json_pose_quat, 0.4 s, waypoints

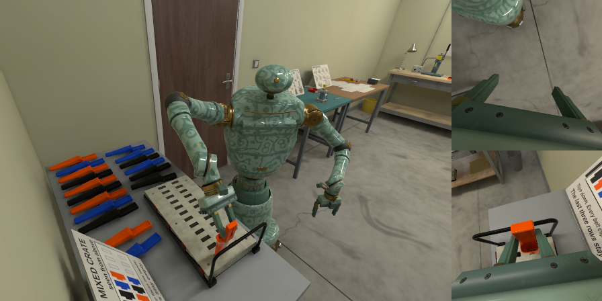R 674 -284 960, 52 31 -80, 51 -86 0, 35. L 339 326 627, 0 0 -100, 0 100 0, 110. Base. Camera 1149 -400 1515, -85 16 -49, 16 99 6
{"right": {"position": [0.674, -0.284, 0.960], "rotation": [0.083, -0.914, -0.250, -0.307], "gripper": 0.035}, "left": {"position": [0.339, 0.326, 0.627], "rotation": [0.000, 0.001, -1.000, -0.001], "gripper": 0.110}, "base": [0.000, 0.000, 0.000]}

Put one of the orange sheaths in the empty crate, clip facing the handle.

{"right": {"position": [0.672, -0.284, 0.955], "rotation": [0.085, -0.914, -0.250, -0.307], "gripper": 0.030}, "base": [0.000, 0.000, 0.001]}
